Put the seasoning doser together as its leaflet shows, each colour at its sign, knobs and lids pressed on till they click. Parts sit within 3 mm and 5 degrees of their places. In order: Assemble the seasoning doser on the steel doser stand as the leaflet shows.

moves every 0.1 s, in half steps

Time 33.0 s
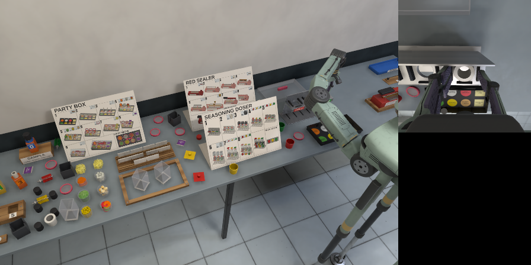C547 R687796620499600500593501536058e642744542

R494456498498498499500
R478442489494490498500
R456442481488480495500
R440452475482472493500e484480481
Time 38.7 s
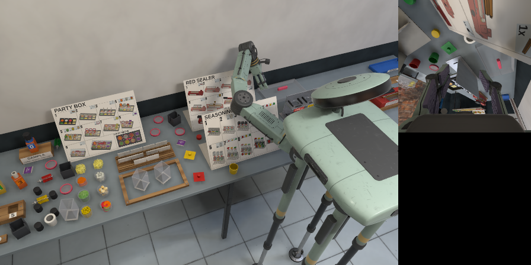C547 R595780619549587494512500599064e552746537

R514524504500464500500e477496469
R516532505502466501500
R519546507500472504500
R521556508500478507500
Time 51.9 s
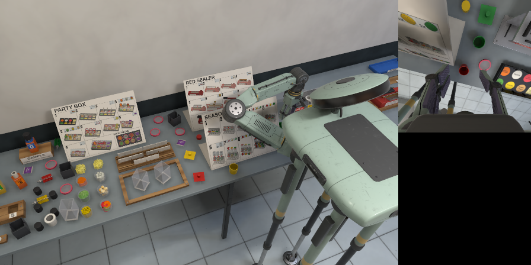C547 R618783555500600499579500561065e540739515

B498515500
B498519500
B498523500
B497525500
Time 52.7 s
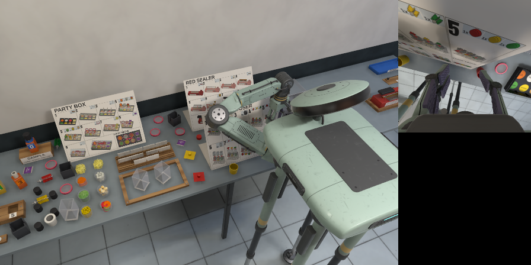C547 R598783545501600499579500561065e521739505

B496538500
B496539500
B496542500
B495543500
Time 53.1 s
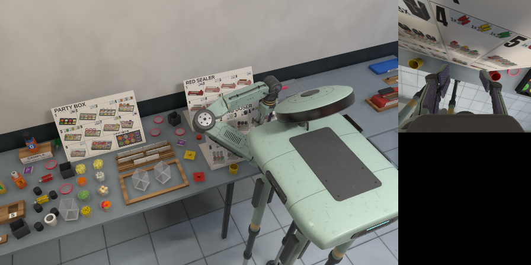C547 R583783538500600499579500561065e506739498

B495545501
B495546501
B495546500
B495545500
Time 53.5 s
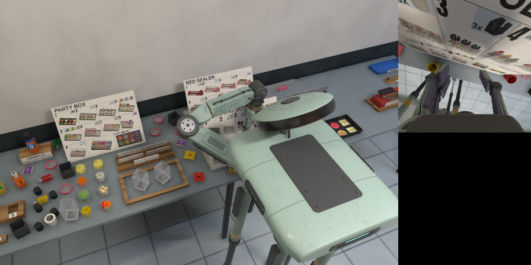C547 R565783528501600499579500561065e488739489

B495545500
B496545500
B496545500
B495545501
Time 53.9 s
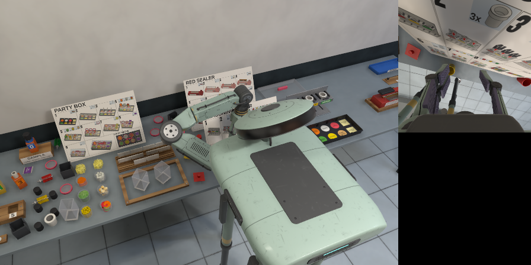C547 R548783520501600499579500561065e471739480

B495543501
B495542500
B496541500
B496538500
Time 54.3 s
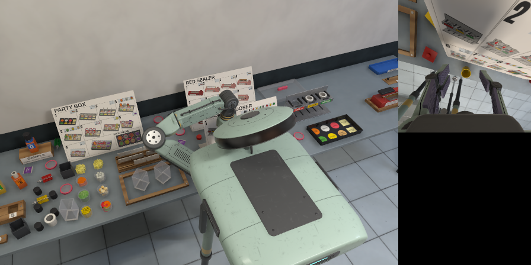C547 R531783512501600499579500561065e455739472

B496536500
B496534500
B497531501
B498528501
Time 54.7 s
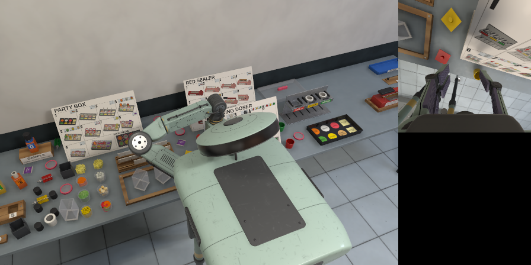C547 R519783505501600499579500561065e442739465

B498526500
B498522500
B498519500
B498515500
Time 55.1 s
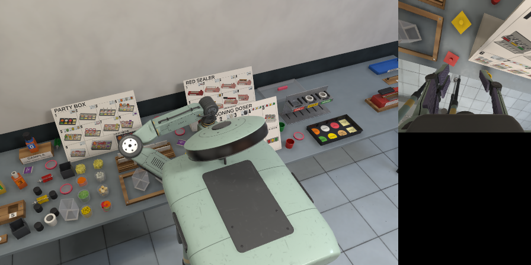C547 R510783501501600499579500561065e433739461

B498513500
B499509500
B500505500
hold
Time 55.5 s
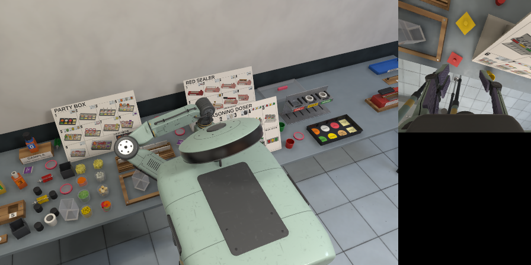C547 R507783500501600499579500561065e429739459

hold
hold
hold
R479502492500502500500
R455502481500506500500
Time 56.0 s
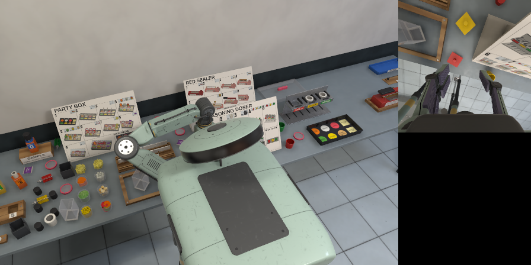C547 R506783499500600499579501561065e428740458

R425502469498508499500e463524416
R407504461498512499500e463516382
R397504457498512499500e473500358
R397504457498512499500e490488354
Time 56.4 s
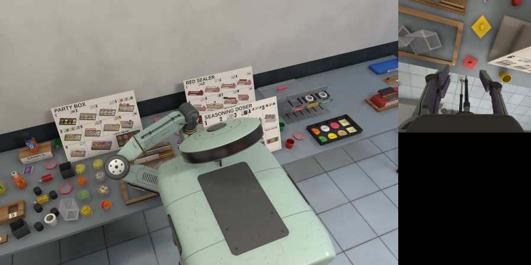C547 R488784492502600498584500554065e421743434

R396504456496512500500e501488359
R395504456496514500500e509498373
R393504457497516501500e518500381
R395504456497518501500e526494394
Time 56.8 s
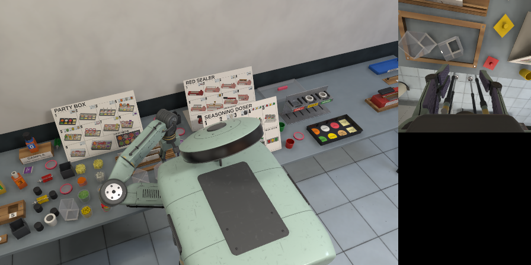C547 R466785482503600496589499546065e423743406

R395504456497518501500e531492406
R396504459497520501500e534486420
R394506458496522502500e536480431
R397506457494522501500e531486444
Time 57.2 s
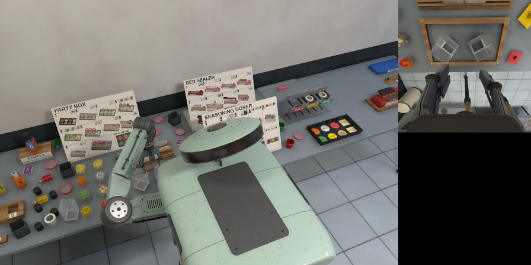C547 R444786472503600494595499532065e431741388

R397506457494522501500e521502459
R394506458496524502500e522494464
R394506458496526502500e517496473
R396504459496526502500e509504482
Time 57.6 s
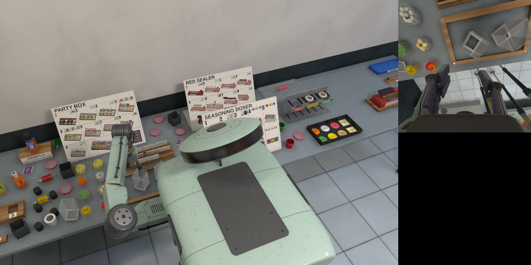C547 R423787462502600491599500515065e435741380

R396506459494526501500e512488489
R393506459494528501500e509488494
R393506459496528502500e500500500
R393508459496528502500e492516502
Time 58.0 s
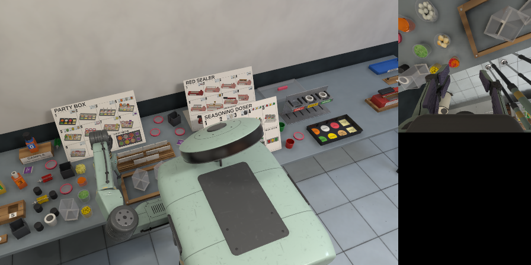C547 R401788453500599488600499495065e437741378

R395508460496528502500e489518507
R395508460496530502500e488516511
R393508459498530503500e487516513
R394508462500528504500e485514517
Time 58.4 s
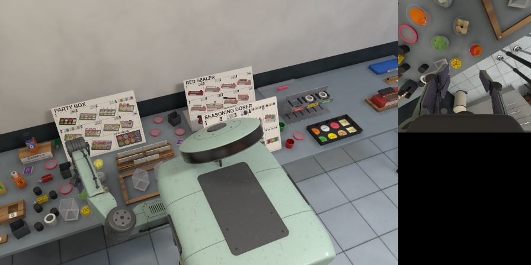C547 R379790443498599487597499474065e434744380

R394508462501528503500e485512521
R393510464501530503500e479514529
R392512465504530500500e477518537
R393514468507530500500e470522547
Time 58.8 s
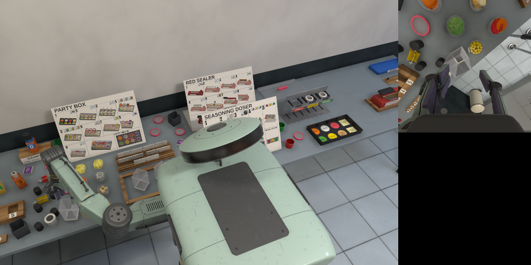C547 R357792434496599489589499455065e430748386

R396524470509528496500e465524563
R403534477511526493500e467526579
R427554485510520495500
R449570492508514498500
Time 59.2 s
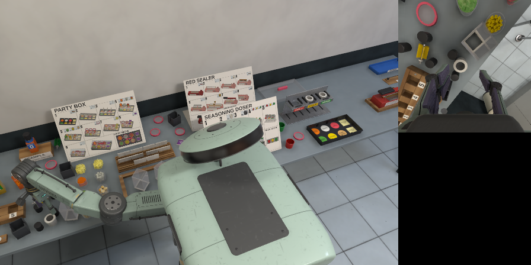C547 R338799427500600498580499440065e422754400

R471562498504508500500
R488542504
R497522505
hold
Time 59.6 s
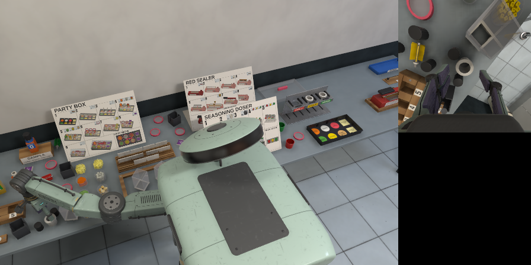C547 R334809426500600501577500437065e421759404

hold
hold
hold
R500508500500494500500
R502516501500486500500
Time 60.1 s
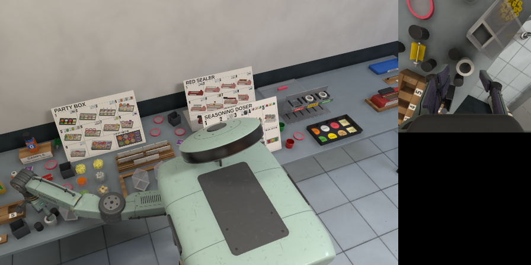C547 R334809427500600500578500438065e421759403

R502524501498482499500
R502528501498482499500
R499530502500488500500
R500526500
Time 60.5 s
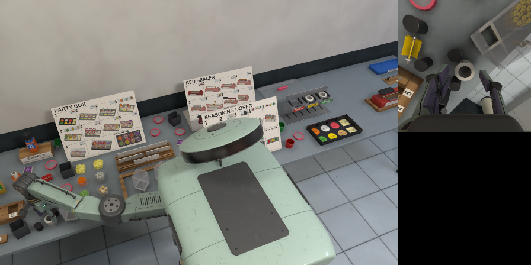C547 R334815427500600500585500448065e421762403

R500516500
hold
hold
R500498500500500500480
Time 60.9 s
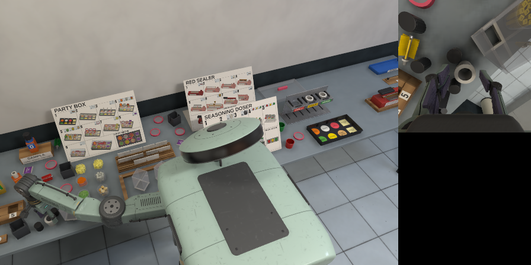C547 R334817427500600500585500448065e421764402

hold
hold
hold
hold
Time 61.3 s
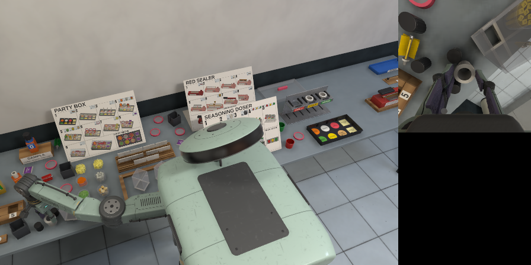C547 R334817427500600500585500448047e421763402

hold
R500498500
R500484500
R500466500e502474504
R500448500
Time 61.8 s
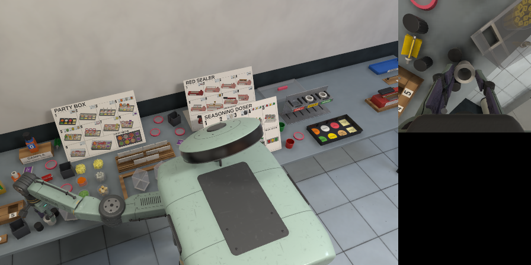C547 R334814427500600500585500448046e421761403

R500438500
R503426507
R507418511500498500500
R516416527
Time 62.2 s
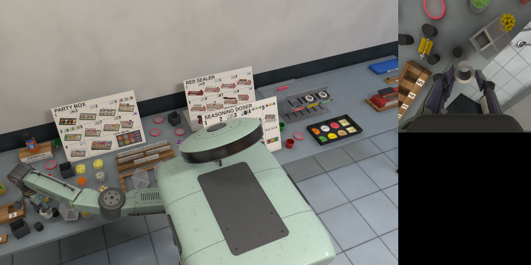C547 R335798428500600500586500448046e421753406

R525424539498496499500
R529442551497496501500
R531464552500496500500e509476494
R525482539500496500500e504484493
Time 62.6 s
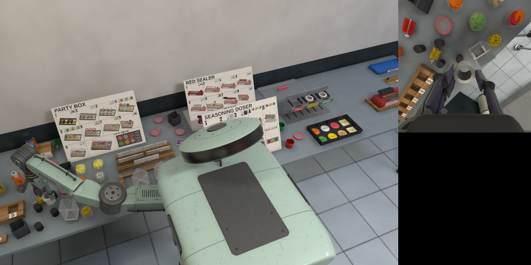C547 R341786438499600499587500450046e422747406

R516492524
R509498513
hold
hold
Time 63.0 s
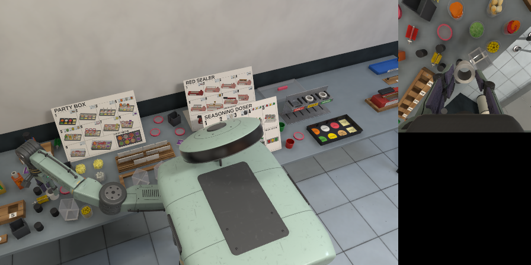C547 R343785441499600499587500451046e423746406

hold
hold
B500497500
B500493500
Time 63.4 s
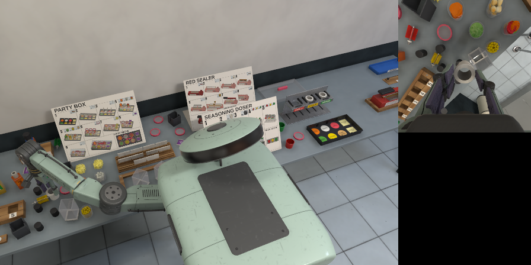C547 R343785441500600499587500452046e423746406

R500498500 B500487500
B501481500
B501477500
B501473500
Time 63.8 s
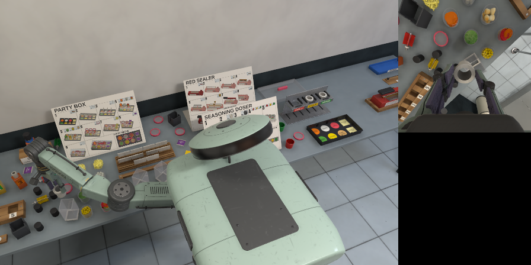C547 R351785445500600499587500451046e430746409

B501469499
B501465499
B501462500
B501459500
